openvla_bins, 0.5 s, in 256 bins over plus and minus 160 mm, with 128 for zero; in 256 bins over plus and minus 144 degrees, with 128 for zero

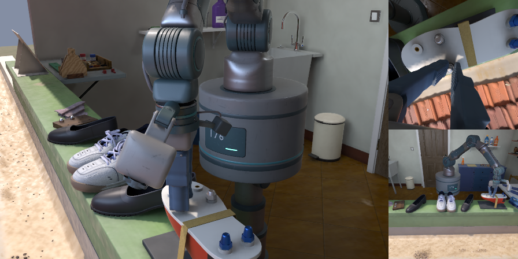R -24 122 649, 2 94 33, -14 33 -93, 12. Base. Camera 470, -1 -95 -33

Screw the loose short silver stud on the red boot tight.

127 128 128 128 140 133 23 128 128 128
